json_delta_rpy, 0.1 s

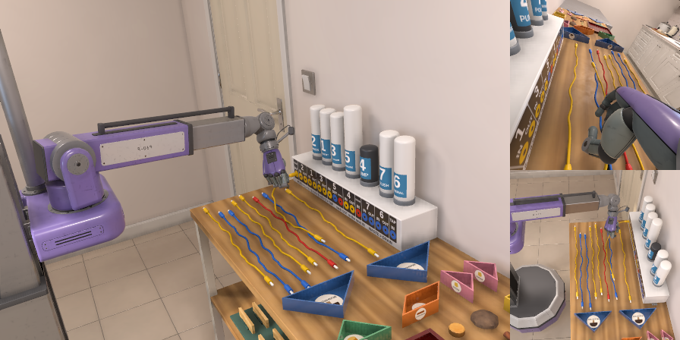R 710 20 64, 30 -3 -95, -49 -86 -13, 6, tips 18 30 104, 18 66 105, 6 36 87, -9 31 78, -18 32 70. Base. Camera -2 -1341 767, 37 85 -38, 89 -44 -11

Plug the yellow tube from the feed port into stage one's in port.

{"arm": {"position": {"x": -5.4, "y": -27.0, "z": 0.9}, "rotation": {"roll": -0.2, "pitch": 0.2, "yaw": -6.1}}}
